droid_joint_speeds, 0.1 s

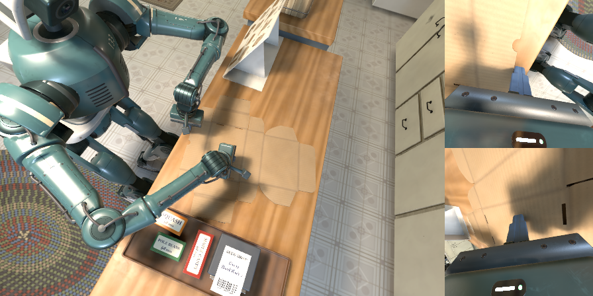R joints 74 30 -84 89 86 -52 52, 532 -11 17, 20 56 -81, 10 -83 -55, 0. L joints 80 27 -92 118 81 -88 9, 332 48 12, -3 -1 -100, -99 -12 3, 0. Torso joints 305. Base. Camera 544 -373 762, -7 46 -88, 95 31 9

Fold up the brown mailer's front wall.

[0.00, 0.02, 0.00, 0.03, -0.01, 0.00, 0.01, 1.00, 0.09, 0.00, 0.09, 0.04, 0.12, -0.08, 0.02, 1.00, 0.000, 0.000, 0.000, 0.00]
